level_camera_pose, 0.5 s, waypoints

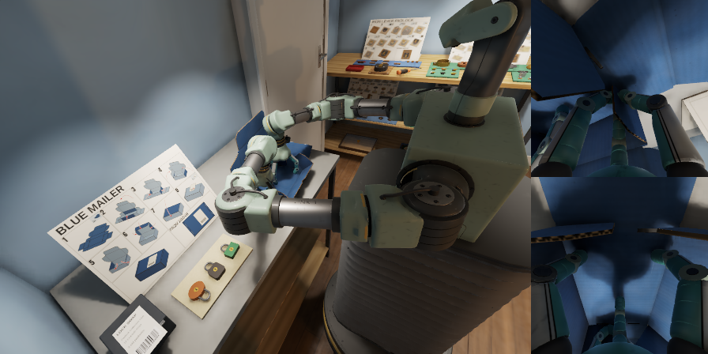R -19 660 787, 0 100 -1, 54 -1 -84, 100, tips 0 -58 146, 51 28 146, -50 30 147. L -112 653 661, -19 98 11, -49 0 -87, 0, tips 0 7 145, 3 -6 145, -6 -5 144. Base. Camera 677, -9 65 76, 99 13 0
R495665447500600499554499416100t500500500i500500500m500500500 L472663415481598511451500413000t500500500i500500500m500500500 B500500500

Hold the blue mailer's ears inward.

R495669447500600500553500415085t500500501i490499501m505493500 L472665415482598511450500414036t500473480i470521468m529518472
